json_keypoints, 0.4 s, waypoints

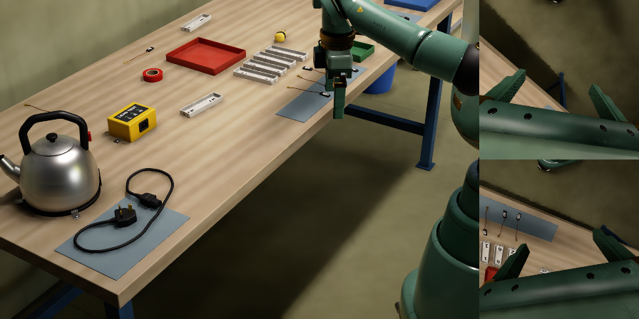R 461 -115 264, 0 0 -100, 0 100 0, 110. L 504 275 289, 0 0 -100, 0 100 0, 110. Base. Camera 720 1613 1006, -1 -84 -54, -100 3 -2
{"right": {"points": [461.4, -114.5, 384.1, 461.5, -179.5, 264.1, 461.3, -49.5, 264.1]}, "left": {"points": [503.9, 274.9, 409.0, 503.8, 339.9, 289.0, 503.9, 209.9, 289.0]}, "base": [0.0, 0.0, 0.000]}

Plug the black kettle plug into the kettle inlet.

{"right": {"points": [461.2, -113.8, 384.5, 461.3, -178.8, 264.5, 461.2, -48.8, 264.5]}, "left": {"points": [503.7, 275.7, 409.2, 503.6, 340.6, 289.1, 503.8, 210.6, 289.2]}, "base": [43.7, 47.9, -0.112]}
